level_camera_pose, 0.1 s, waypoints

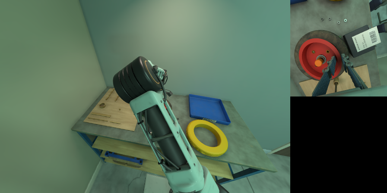R 86 552 506, 0 100 -1, -22 -1 -98, 25. Base. Camera 1593, 0 65 76, 100 0 0
R521638377500600499478499402025 B500500500

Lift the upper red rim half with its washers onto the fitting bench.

R521639375505598520479521404024 B499500500
